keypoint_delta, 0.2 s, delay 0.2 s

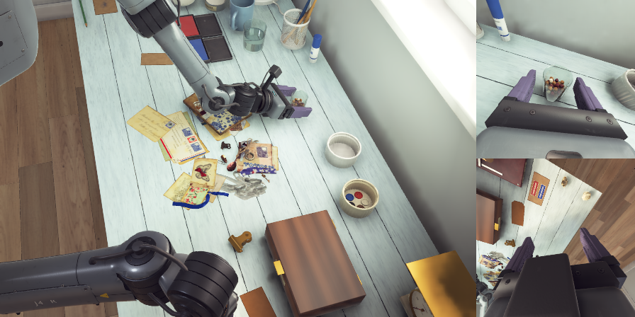R -13 774 225, 0 100 0, -63 0 -78, 94. L 222 976 937, 81 42 40, 45 0 -90, 75. Base. Camera 1012, 4 80 60, 100 -5 0

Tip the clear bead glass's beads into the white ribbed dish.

R500500500 L502501501499501500499501500
